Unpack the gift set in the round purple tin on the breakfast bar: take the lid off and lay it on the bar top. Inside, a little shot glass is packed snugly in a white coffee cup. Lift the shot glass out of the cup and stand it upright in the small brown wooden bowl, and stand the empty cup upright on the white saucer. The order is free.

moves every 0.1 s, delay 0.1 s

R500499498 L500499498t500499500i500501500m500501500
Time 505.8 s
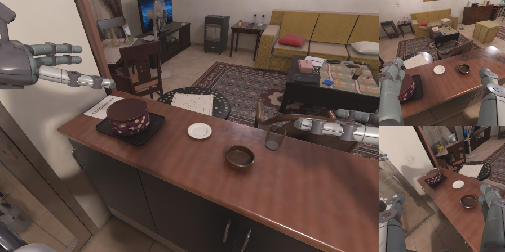C539 R554548311444531577582532547126t500425646i512574647m488574647e622599215 L446532339566536566567511427126t500575645i512426647m488426647e374598288

R495502501t500506500i500494500m500494500 L498502504499499499500t500494500i500506500m500506500
R488508506t500512500i500489500m500489500 L495507513496497497500t500488500i500512500m500512500
R478514513i500489500m500489500 L490514525493495494500t500488500i500512500m500512500
R469520518499500500500t500510499i500490499m500490499 L486520535490493491500t500490500i500511500m500511500
R463524521t500507500i500489500m500489500 L484523541489492489500t500493500i500511500m500511500
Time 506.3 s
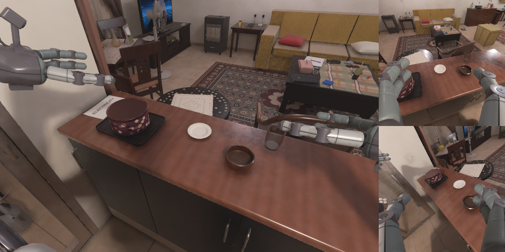C539 R547553316444531577582532547109t500436646i512563647m488563647e620601218 L443537347565537567571501430108t500563646i512438647m488438647e375600286

R462526522499499499500t500506500i500489500m500489500e481512523 L483524542488491489500t500495500i500511500m500511500
R462527522t500505500i500488500m500488500e478513523 L483525543488491490500t500495500i500511500m500511500
R463526521t500506500i500489500m500489500e477512522 L484524542488491490500t500494500i500511500m500511500
R463526521499500499500t500507500i500489500m500489500e477511521 L484524541488491489500t500493500i500511500m500511500
R463526521t500508500i500490500m500490500e475510521 L484523542489491489500t500492500i500511500m500511500
